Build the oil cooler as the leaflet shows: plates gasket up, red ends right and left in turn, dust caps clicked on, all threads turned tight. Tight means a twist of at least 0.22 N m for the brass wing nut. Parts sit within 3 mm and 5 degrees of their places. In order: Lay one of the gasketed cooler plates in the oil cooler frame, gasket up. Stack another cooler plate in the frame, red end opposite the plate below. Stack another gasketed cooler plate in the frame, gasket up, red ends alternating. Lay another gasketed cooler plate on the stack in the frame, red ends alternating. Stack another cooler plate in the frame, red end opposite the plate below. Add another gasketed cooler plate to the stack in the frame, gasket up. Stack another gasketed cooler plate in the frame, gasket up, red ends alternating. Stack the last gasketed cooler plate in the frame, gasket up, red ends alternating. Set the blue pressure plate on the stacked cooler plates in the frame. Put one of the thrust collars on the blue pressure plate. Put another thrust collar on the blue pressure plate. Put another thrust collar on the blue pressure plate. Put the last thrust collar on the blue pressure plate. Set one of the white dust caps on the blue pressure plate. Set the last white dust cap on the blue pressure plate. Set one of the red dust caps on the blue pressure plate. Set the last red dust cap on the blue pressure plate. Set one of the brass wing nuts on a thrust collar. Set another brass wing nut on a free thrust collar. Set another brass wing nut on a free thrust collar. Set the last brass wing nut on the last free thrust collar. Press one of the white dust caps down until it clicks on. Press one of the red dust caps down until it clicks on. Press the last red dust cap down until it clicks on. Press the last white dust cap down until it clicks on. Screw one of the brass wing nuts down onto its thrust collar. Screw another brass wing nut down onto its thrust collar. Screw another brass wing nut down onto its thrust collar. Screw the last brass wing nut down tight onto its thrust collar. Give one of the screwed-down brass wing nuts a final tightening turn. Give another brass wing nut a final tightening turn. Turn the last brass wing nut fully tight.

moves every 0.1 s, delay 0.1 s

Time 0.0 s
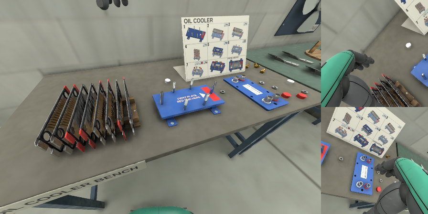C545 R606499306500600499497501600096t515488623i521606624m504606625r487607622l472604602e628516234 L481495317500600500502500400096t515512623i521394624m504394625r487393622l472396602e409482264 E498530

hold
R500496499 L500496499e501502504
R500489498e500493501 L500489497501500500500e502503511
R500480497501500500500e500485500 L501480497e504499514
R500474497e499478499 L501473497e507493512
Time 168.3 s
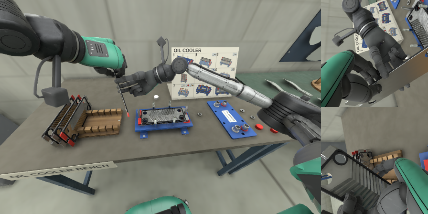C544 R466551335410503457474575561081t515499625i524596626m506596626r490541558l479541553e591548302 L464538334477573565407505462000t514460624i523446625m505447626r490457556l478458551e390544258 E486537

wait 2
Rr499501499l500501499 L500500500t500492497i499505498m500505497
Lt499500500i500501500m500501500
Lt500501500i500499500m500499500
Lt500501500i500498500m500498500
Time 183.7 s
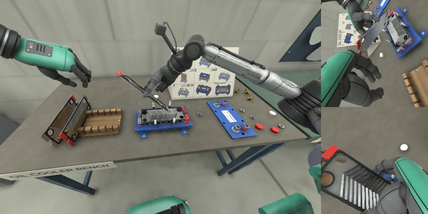C544 R493561337445575463493540591081t515498625i524594626m506594625r490543556l478542551e598536299 L430548329494594533403502476015t515468625i524438626m507438626r490460566l479461560e383547245 E486537

R523511499523491473500 L450542525478508495500
R521512499523491474500e498489502 L455542523480508495500t500499500i500501500m500501500
R519514499521492475500t500516501e496491503 L463541519484506496500
R517518499518493479500e499496501 L475535512489504498500
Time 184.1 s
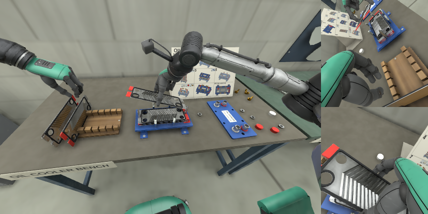C544 R503567338481597487491512599081t517498625i524594626m506594625r490543556l478542551e597532300 L413566337506600505401506486014t515467625i524439626m507439626r490460566l479461560e391547258 E486537

R512523499513495484500 L488528505
R507523499508497490500 L497518501
R503519498
R500512499501499499500t499517501 L500501500500500501500
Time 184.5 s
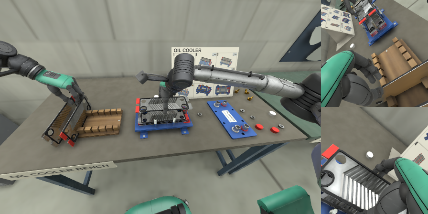C544 R507576338498600499487500599081t516498625i524594626m506594625r490543556l478542551e597534300 L410575339506600501401506488013t515467625i524439626m506439625r490460566l479461560e393548260 E486537

hold
hold
hold
hold
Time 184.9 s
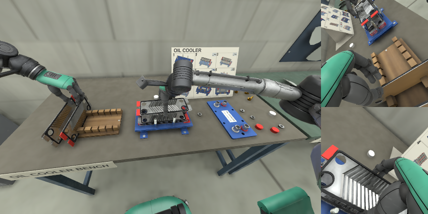C544 R507578338498600499486500599081t515498625i524594626m506594625r490543556l478542551e597535300 L410575339505600500401506488013t515467625i524439626m506439625r490460566l479461560e393548260 E486537

hold
R501504500500501501500 L500507500
R501510500499501503500 L499516500
R500514500 L499521499
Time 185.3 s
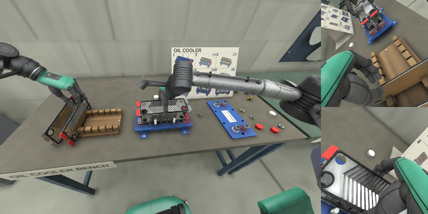C544 R507580338496600499487501599081t515498625i524594626m506594625r490543556l478542551e597536300 L409578339505600500401506488013t515467625i524439626m506439625r490460566l479461560e393549260 E486537

R500515500 L500518499t500497500i500504500m500503500
R500519499 L500511500t500494500i500506500m500506500
R500521500 Li500506500
R500518500 Lt500494500i500506500m500506500
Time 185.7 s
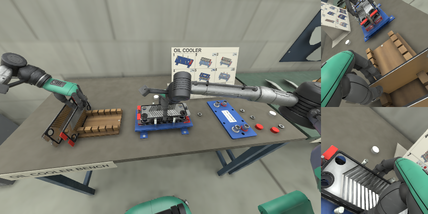C544 R507588338495600498487501599081t515498625i524594626m506594625r490543556l478542551e598539299 L409583339506600500401506488004t515463625i524444626m507444626r490460566l479461560e393551259 E486537

R500512500 Lt500495500i500506500m500506500
L500499499t500496499i499503499m500502499
Rt500512501i500493500m500494500 Lt501489496i498505497m499504497r500499498l500500498
Rt500504501i500498500m500498500 Lt502482492i498507495m499506495r500500497
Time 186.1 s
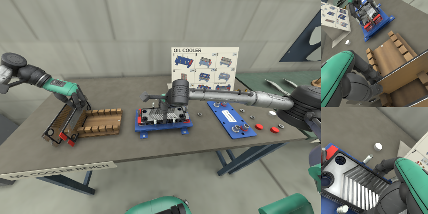C544 R507591338495600498487501599081t515498625i524594626m506594625r490543556l478542551e598540299 L409583339505600500401505488001t515462625i523447627m507446626r490460566l479461559e393551259 E486537

Rt500499500i500501500m500501500 Lt502481492i498507496m499507496l501500497
Rt500499500i500502500m500502500 Lt502481493i498510496m499509496r500500497l501499497
Rt500499500i500502500m500502500 Lr500500497
Rt500498500i500502500m500503500 Lt502483494r500500497l501499498
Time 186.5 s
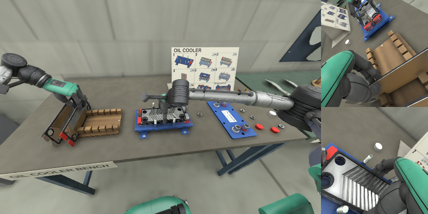C544 R507591338495600498487501599085t515495625i524596625m506596625r490543556l478542551e598540299 L409583339505600500401506488000t515460624i523446626m506446625r490460562l479460556e393551259 E486537

Rt500495499i500507500m500507500r500499502l500499501 Lr500500497l500500498
R500500500m500507500r500497503
Rr500498506l500499504 Lt502482493r500499497l500500498
Ri500501500r500499504l501499504
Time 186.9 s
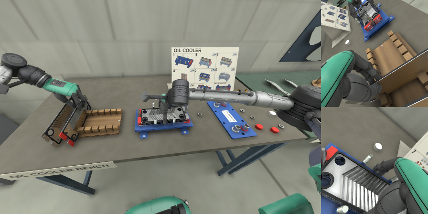C544 R507591338495600499487501599096t515491624i524603625m506603626r490540559l478541552e598540299 L409583339506600501401506488000t515460625i524447626m506447625r490460559l479460553e393551259 E486537

Rr500500503l501499506 L500497499502500500500
Rr500501504 L501487495510500501500r500499498l500499499
R500499499l500499504 L501475490519500503500e477502465
R500495499l500500502 L502470486524500503500e474501456
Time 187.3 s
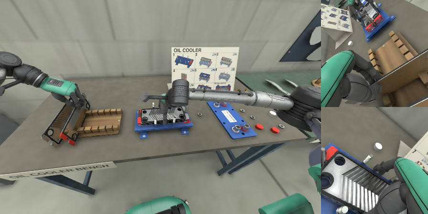C544 R507591338495600498487501599096t515491624i524603625m506603625r490541564l479539558e598540299 L409578337503599514401505489000t515460625i524447626m506447625r490459557l478459552e388552252 E486537

R500489498r500500502 L502470486525500503500m500508496r500499499l500499499
R501475499e501489501 L502472486525500502500
R500461500499500501500r500499501e500483502 L502474487524500502500
R493455501496501505500e497483504 L502477486524500503500
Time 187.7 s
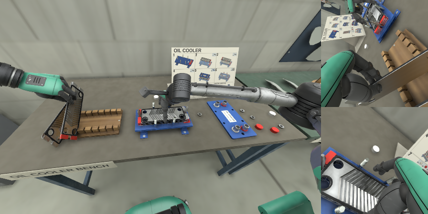C544 R507584338495600499487501599096t515491624i524603625m506603625r490541566l478539559e598538299 L410568334499589545401504490000t515461625i524447626m506447625r490458556l478458551e381552238 E486537

R486457502491503510500e492487506 L502476487523500503500
R475460504485506518500 L503467491516501502500
R467464506479508524500 L505459497508500500500
R464469507476509528500 L517462501502498500500
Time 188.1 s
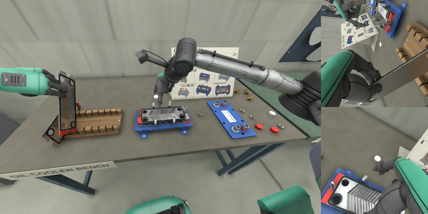C544 R497565339471594480493519598096t515491624i524603625m506603625r490540566l478539559e594533303 L411552331496573568400503491000t515461625i524447626m506447625r490458556l478458551e377547223 E486537

R466472507475510530500 L531472503500496500500
R472478505475510531500 L544481503500494500500
R478483503475510531500e504515496 L551487503500492500500
R485490502475510530500 L555490503500491500500
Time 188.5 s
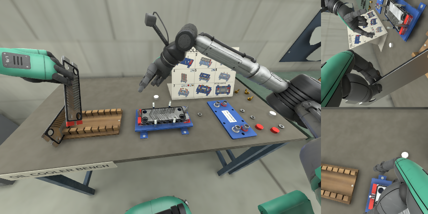C544 R482554340432560458491550586096t515491624i524603625m506603625r490540566l478539559e592538303 L427544332490573567402503482000t515461625i524447626m506447625r490458556l478458551e378547231 E486537

R490494502475510530500 L556490503500492499500
R492499500476510529500 L555491503500492499500
R490500498478509527500 L553491504500492500500
R487500495484506519500 L548492503501492500500
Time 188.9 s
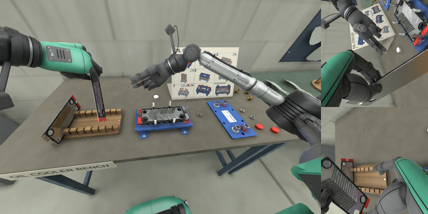C544 R477550340410511457477570567096t515491624i524603625m506603625r490540566l478539559e595548298 L449540333482573566405503470000t515461625i524447626m506447625r490458556l478458551e384548247 E486537

R485500494492503510500 L541493502501494500500
R489499495497501504500 L529494501500495500500
R495500497 L520496500
L511498500
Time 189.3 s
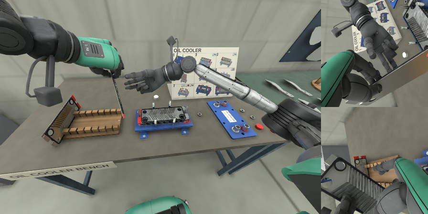C544 R473550339409499459472573562096t515491624i524603625m506603625r490540566l478539559e594551298 L462538334477573564407503463000t515461625i524447626m506447625r490458556l478458551e390547257 E486537

hold
hold
hold
R495503495500502498500
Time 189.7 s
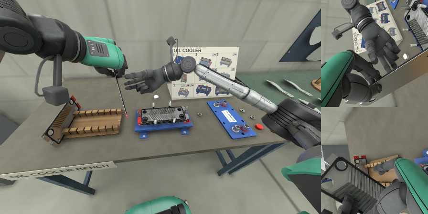C544 R473550339409500459472573562096t515491624i524603625m506603625r490540566l478539559e594551298 L464538334477573564407503463000t515461625i524447626m506447625r490458556l478458551e392547260 E486537

R490505490499503496500
R485504488 L500499499500499500500
R484501491
R489501494
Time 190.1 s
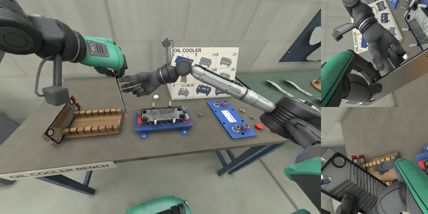C544 R467552335408502462476575562096t515491624i524603625m506603625r490540566l478539559e592551300 L464538334476573564408503462000t515461625i524447626m506447625r490458556l478458551e392547260 E486537

hold
hold
Rt500505501i500499500m500498500
R500499500t500508501i500497500m500495500
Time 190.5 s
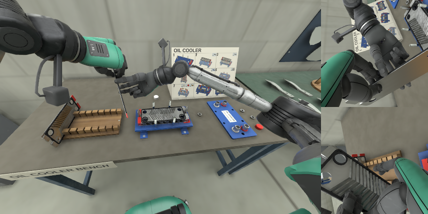C544 R466552334408502462476575562096t515491624i524602626m506603625r490540566l478539559e591551300 L464538334476573564408503462000t515461625i524447626m506447625r490458556l478458551e392547260 E486537

Ri500497500
Rt500505500i500500499m500495500
Rt500499500i500507498m500495500
Rm500495500
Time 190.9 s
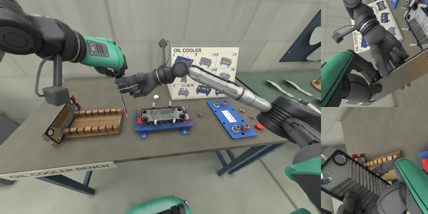C544 R466552335408502462476575562085t515497624i524598627m506597625r490540566l478539559e591551300 L464538334476573564408503462000t515461625i524447626m506447625r490458556l478458551e392547260 E486537

Rm500495500
Rt500507501i500501500m500498500
Rt500515501i500495501m500495500r500500497l501500498
Rt501520501i500492502m500492500
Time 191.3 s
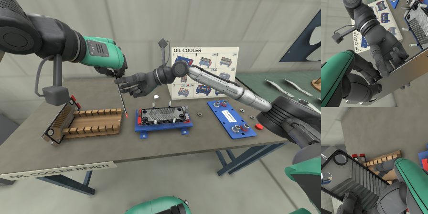C544 R466551335408502462476575562085t515499625i524601626m506596625r490540565l479539559e591551301 L464538334476573564408503462000t515461625i524447626m506447625r490458556l478458551e392547260 E486537

Rt501517501m500490500r500500497l501500497
Rt501516500i500495501m500488499r500500497
Rr500500497l500500498
Rr500500497l500500498
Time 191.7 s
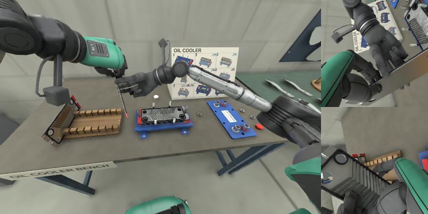C544 R466551334408502462476574562081t515500625i524597627m506596625r490540561l479540556e591551300 L464538334476573564408503462000t515461625i524447626m506447625r490458556l478458551e392547260 E486537

R500500500r500500497l500500498
hold
Rt501517501i500497501m500489500r500501497l500501498
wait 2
Rr500501499l500501498
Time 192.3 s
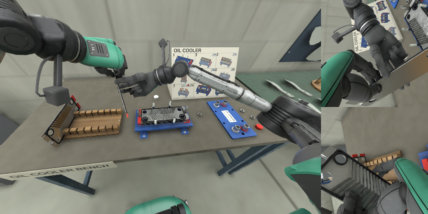C544 R466552335408502462476574562081t515500625i524597627m506596625r490541557l478541552e591551300 L464538334476573564408503462000t515461625i524447626m506447625r490458556l478458551e392547260 E486537

hold
Lt502486495i498508497m500505498r500499500
Rr499501499 L500499500t501495498i499503499m500502499
Lt500501500i500499500m500499500r500501500
Lt500501500i500499500r500501500
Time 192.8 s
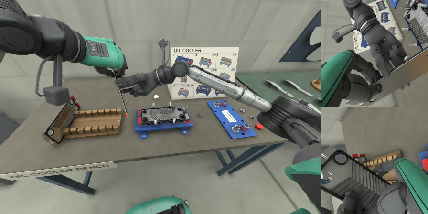C544 R466552335408502462476574562081t515500625i524597627m506596625r490542556l478541551e591551300 L464538334476573564408503462001t515462625i524446626m507446626r490457556l478458551e392547260 E486537

Lt500501500i500498500m500498500
Lt500502500i500498500m500497500
L500500499t500505500i500494500m500494500r500500501l500501501
Lt500507500i500492500m500493500r500502503
Lr500501506l501502505
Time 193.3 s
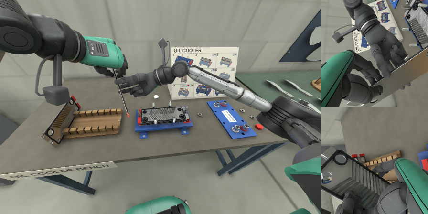C544 R466552335408502462476575562081t515501625i524598627m506596625r490542556l478541551e591551300 L464538334476573564408503462009t515466625i524442626m506441625r490458557l478459551e392547260 E486537

Lt500503500m500497500r500501504l501501503
Lr500500503l501501506
Lr500500502
Ll500501504
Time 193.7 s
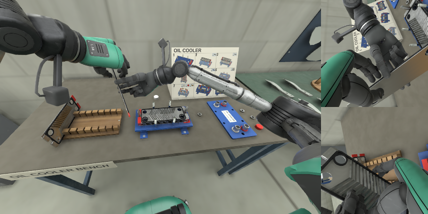C544 R466552335408502462476575562081t515501625i524598627m506596625r490542556l478541551e591551300 L464538334476573564408503462018t515470625i524436626m506437625r491460562l479460556e392547260 E486537

Lr500500502l500500502
L501499499r500500502l500500501
L502495496
L505490492r499500502
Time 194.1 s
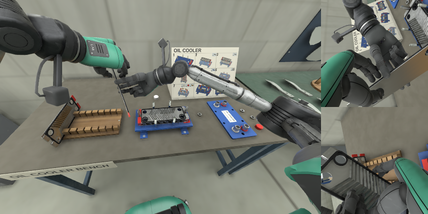C544 R466552335408502462476575562081t515501625i524598627m506596625r490542556l478541551e591551300 L464538334476573564408503462019t515470625i524436626m506437625r491460564l479461559e392547260 E486537

L508482487e501488505
R503500500502500498500 L507477481
R517502501509497489500 L486480474
R531505502517493480500 L462489471498501499500t500499500i500501500
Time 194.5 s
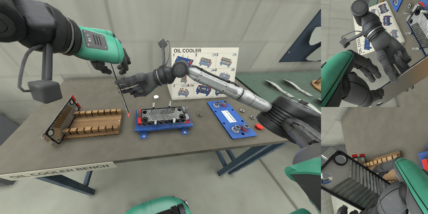C544 R466552335408504462477574563081t515501625i524598627m506596625r490542556l478541551e591551300 L466532329476573564408503462019t515470625i524436626m506437625r490460566l479461559e393543262 E486537

R538506503522491475500 L447502481494502498500
R538508503523491473500e512474498 L444515496489504497500m500501500
R536508503523491472500 L444526509484506496500
R534508503522491473500 L445531516482507495500t500499500i500501500
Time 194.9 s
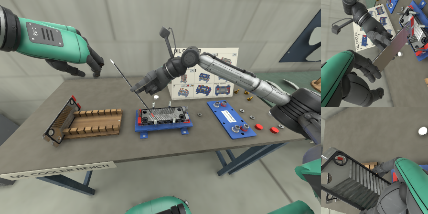C544 R483557336423549460493556582081t515501625i524598627m506596625r490542556l478541551e598539299 L445533322482580557406502466017t515469625i524437626m506437626r490460566l479461559e381545243 E486537

R531509502522490473500 L446533519481506495500
R527509501523490473500 L446534519481506495500
R523509499523491473500 L446535518482507495500
R520510499522491473500 L446535517482507495500t500499500i500501500m500501500
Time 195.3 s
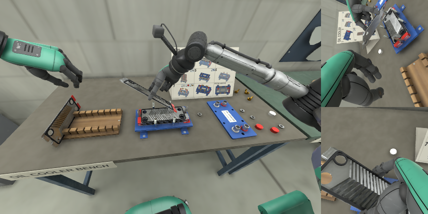C544 R497562337454585473497529596081t515501625i524598627m506596625r490542556l478541551e599534299 L423548329494594534403502476015t515468625i524438626m506438625r490460566l479461559e382547244 E486537

R517512499521491474500 L447534518482506496500
R516515499520492476500 L449533518483506497500
R513520499516494481500e497498502 L457533515485506498500
R509523499511496487500 L466533512488504499500
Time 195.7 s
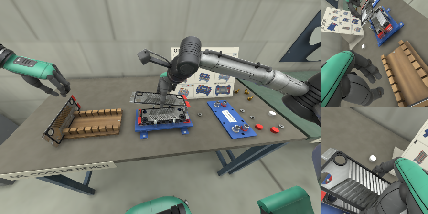C544 R506569338490599498491502600081t516501625i524598627m506596625r490542556l478541551e597533300 L402563335504599510401505485014t515468625i524439626m506439625r490460566l479461559e389545256 E486537

R505521499506497493500 L480528507493502500500
R502517499 L492523502
R501509499 L498513500
R500502499
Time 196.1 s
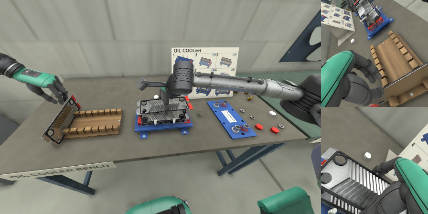C544 R508577338499600505487495599081t516501625i524598627m506596625r490542556l478541551e597535300 L395574337506600501401506488014t515467625i524439626m506439625r490460566l479461559e392545261 E486537

hold
Rt499516501i499497501m500488500r500501500
R500500500 L501500500
R500503499499499503500 L501505500
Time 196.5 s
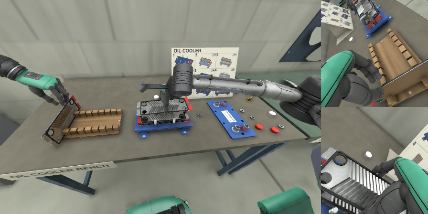C544 R508578338499600505487495599081t516500625i523598627m506596625r490542556l478541551e597535300 L394575337505600501401505487014t515467625i524439626m506439625r490460566l479461559e392545261 E486537

R501506499499498506500 L500510499499501499500
R501509499 L500513499
R501513499 L501513500
R500518499500500501500 L500513500
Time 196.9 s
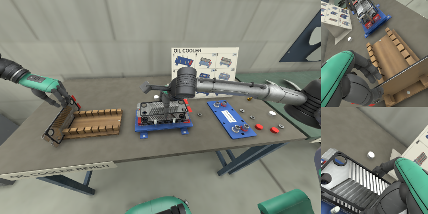C544 R508580338493600504486495599081t515500625i523597627m506596625r490543556l478541551e600536298 L395578337506600500401506488014t515467625i524439626m506439625r490460566l479461559e393546261 E486537

R500521500 L499513499t500496500i500504500m500503500
R500519500 L500508499t500494500i500507500m500505500
R500513500 Lt500494500m500506500
R500505499 Lt500494499i500507499m500506499
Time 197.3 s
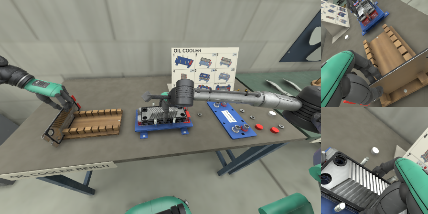C544 R508589337492600504486495599081t515500625i523597627m506596625r490543556l478541551e600540297 L395583337506600500401506488006t515464625i524443626m506442626r490460566l479461559e393548261 E486537

Rt499513500i501499500m501491500 L500500500t500494499i500505499m500506499
Rt500505500i500499500m500496500 Li500503499m500501500
R500500500t500499500i500501500m500501500 Lt501488496i499505498m499503498r500500498l500500499
Rm500501500 Lt501482493i498508496m499506496r500500497l501500497
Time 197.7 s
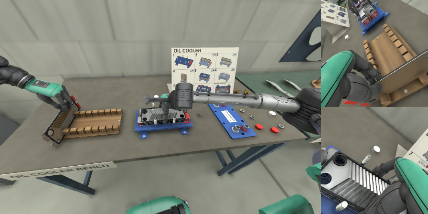C544 R508590337492600504486495599082t515499625i523597627m506596626r490543556l478541551e600540297 L395583337506600500401506488001t515462625i524446626m507446626r490460566l479461559e393548261 E486537

Rt500499501i500502500m500502500 Lt502481493i497510496m499508496
Rt500499501m500503500 Li497511496r500500497
Rt500497500i500501500m500504500 Lr500500497l501500498
Rt500496500i500502500m500504500r500500501l500500501 L500499500l500500498
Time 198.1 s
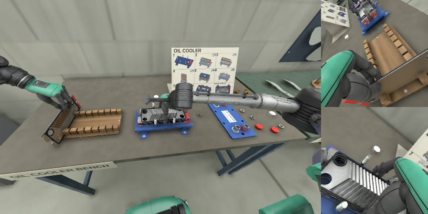C544 R508590337492600504486495599087t515497625i523598627m506599626r490543556l478541551e600541297 L395583337506600500401506488000t515460625i524446626m506446625r490460562l479461556e393548261 E486537

Rt500495499i500504499m500504500r500499502l500499503 Lt502482493r500500497l500500498
Rt500496499i500505499r500498506l501497504 Lr500499497l500500498
Rr500499504l501498505
Rt500498500i500501500l501499503 Lr500499498l501499498
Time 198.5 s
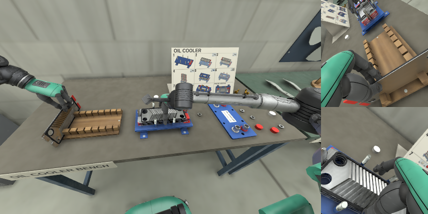C544 R508590337492600504486495599096t515492624i523603625m506603626r490541560l478539554e600540297 L395583337506600500401506488000t515460625i524446626m506446625r490460559l479460554e393548261 E486537

R500499500r500500502 L500498499501500500500
R500496500r500500502l500500502 L500488495509500501500
R500490500 L501476491519500502500r500499499l500499499e474509460
R500476498r500500502e500488502 L502469487525500503500
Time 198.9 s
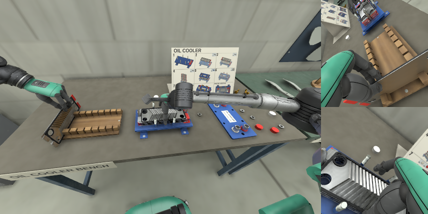C544 R508589337492600504486495599096t515490624i523603625m506603626r490541563l478539557e600540297 L395580336504600509401505488000t515460625i524446626m506446625r490459557l479460552e388550253 E486537

R499462498499500501500r500500502l501500502e498483503 L502469485526500503500
R492456501495502505500e496484505 L502470485526500502500r500499499l500499499
R484459504489504511500r500500502e492488507 L502473486525501502500
R473462506483505519500r500499501 L502476487525501503500
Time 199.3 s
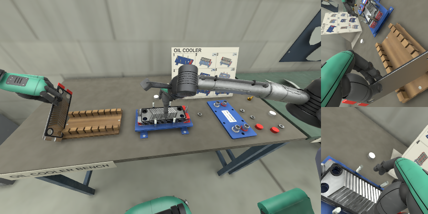C544 R505574338487599499488499599096t515490624i523603625m506604626r490541565l479539559e598534299 L395567332500590544401505490000t515460625i524446626m506446625r490458556l478458551e379551232 E486537

R465466507478507525500r500499501 L502477487524500503500
R464469507475509528500 L503467491516500501500
R466473506474509529500 L506457497507500500500
R472479506474509529500 L519461502502498500500
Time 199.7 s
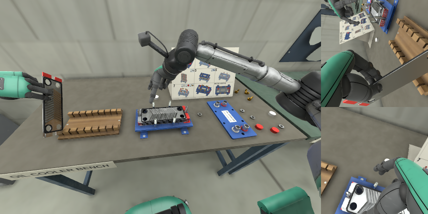C544 R490559340452584473494528596096t515490624i523603625m506604626r490540566l479539559e593535303 L396555329497574568400504492000t515460625i524447626m506446625r490458556l478458551e376547221 E486537

R478485505474509529500 L534474504500496500500
R485490503474509529500e506518494 L547484504499494500500
R490495501474509529500e510520490 L554489503500494500500
R492498500475509528500 L556492503501494500500
